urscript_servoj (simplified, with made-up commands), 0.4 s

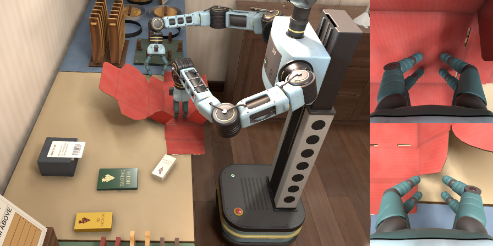R joints 72 43 -73 63 106 -81 13, 574 -223 854, -3 50 -86, 100 5 0, 40, tips 19 -28 131, 19 28 131, -19 28 131, -19 -28 131. L joints 68 22 -74 93 70 -98 -20, 464 42 837, 0 0 -100, -5 100 0, 31, tips 19 24 131, 19 -24 131, -19 -24 131, -19 24 131. Torso joints 628. Base. Camera 518 1216 1803, -5 -75 -66, -100 2 5
right: servoj([1.2644, 0.7499, -1.2665, 1.1037, 1.8415, -1.4187, 0.2305])
right: rq_move(164)
right: set_thumb([0.019, -0.028, 0.131])
right: set_index([0.019, 0.028, 0.131])
right: set_middle([-0.019, 0.028, 0.131])
right: set_ring([-0.019, -0.028, 0.131])
left: servoj([1.1935, 0.3761, -1.2955, 1.6170, 1.2219, -1.7058, -0.3546])
left: rq_move(183)
left: set_thumb([0.019, 0.024, 0.131])
left: set_index([0.019, -0.024, 0.131])
left: set_middle([-0.019, -0.024, 0.131])
left: set_ring([-0.019, 0.024, 0.131])
set_torso([0.628])
set_base([0.000, 0.000, 0.0000])

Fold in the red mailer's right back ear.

right: servoj([1.2489, 0.7566, -1.2800, 1.2361, 1.8213, -1.3623, 0.3426])
right: rq_move(162)
right: set_thumb([0.018, -0.029, 0.131])
left: servoj([1.1860, 0.3773, -1.3011, 1.6155, 1.2158, -1.6967, -0.3548])
left: rq_move(181)
left: set_thumb([0.019, 0.025, 0.131])
left: set_middle([-0.019, -0.024, 0.132])
left: set_ring([-0.019, 0.024, 0.132])
set_base([0.000, 0.000, 0.0002])
